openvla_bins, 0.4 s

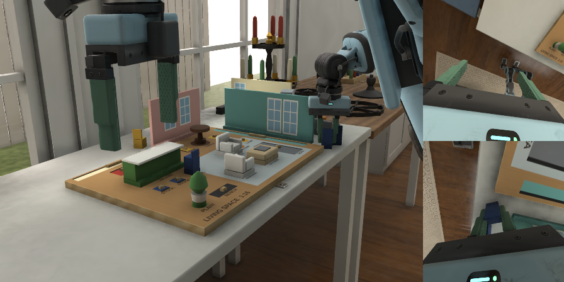R 333 -7 1223, 2 96 29, -99 -3 17, 28. L -79 -19 484, 2 96 29, 41 -27 87, 110. Base. Camera 393, -3 -95 -30

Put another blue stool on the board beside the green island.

126 118 124 128 126 128 40 128 128 128 128 128 128 255 128 128 128
